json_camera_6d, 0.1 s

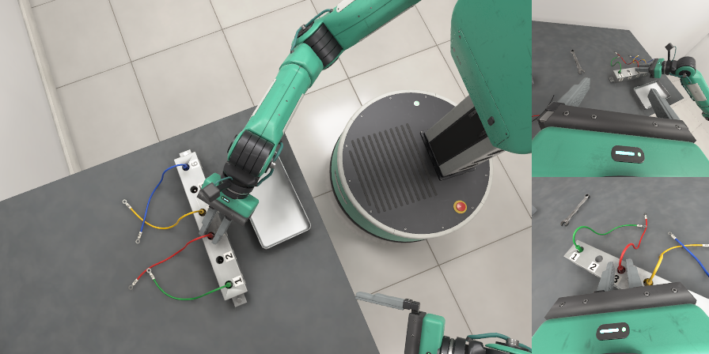R -117 121 866, -43 79 44, -84 -52 11, 22. L 150 254 654, -88 -10 47, 15 -98 8, 110. Camera 932, -1 -22 -98
{"right": {"position": [-0.117, 0.121, 0.866], "rotation": [-0.320, 0.322, -0.891, -0.844, -0.524, 0.114], "gripper": 0.022}, "left": {"position": [0.150, 0.254, 0.654], "rotation": [-0.457, -0.146, -0.877, 0.153, -0.985, 0.084], "gripper": 0.110}}

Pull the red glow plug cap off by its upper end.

{"right": {"position": [-0.117, 0.121, 0.866], "rotation": [-0.321, 0.316, -0.893, -0.844, -0.523, 0.119], "gripper": 0.000}, "left": {"position": [0.150, 0.254, 0.654], "rotation": [-0.456, -0.147, -0.878, 0.153, -0.985, 0.085], "gripper": 0.110}}
